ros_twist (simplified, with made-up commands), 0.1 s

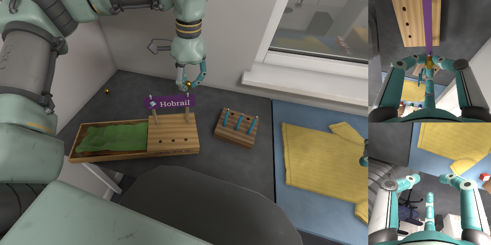R 347 -308 250, 0 0 -100, -17 -99 0, 44, tips 0 -30 147, 26 15 147, -26 15 147. L 479 148 235, 0 0 -100, 61 79 0, 14, tips 0 14 146, 14 -7 146, -14 -7 146. Base. Head 19 52. Camera 96 24 558, 58 21 -79, 33 -94 0

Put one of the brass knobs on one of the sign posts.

right_twist: {linear: {x: 0.000, y: 0.000, z: 0.000}, angular: {x: 0.00, y: 0.00, z: 0.00}}
right_gripper: {position: 0.044}
right_thumb: {thumb_x: 0.000, thumb_y: 0.000, thumb_z: 0.000}
right_index: {index_x: 0.000, index_y: 0.000, index_z: 0.000}
right_middle: {middle_x: 0.000, middle_y: 0.000, middle_z: 0.000}
left_twist: {linear: {x: 0.000, y: -0.001, z: -0.050}, angular: {x: 0.00, y: 0.00, z: 0.00}}
left_gripper: {position: 0.000}
left_thumb: {thumb_x: 0.000, thumb_y: 0.000, thumb_z: 0.000}
left_index: {index_x: 0.000, index_y: 0.000, index_z: 0.000}
left_middle: {middle_x: 0.000, middle_y: 0.000, middle_z: 0.000}
cmd_vel: {linear: {x: 0.000, y: 0.000}, angular: {z: 0.00}}
head: {pan: 0.00, tilt: 0.00}
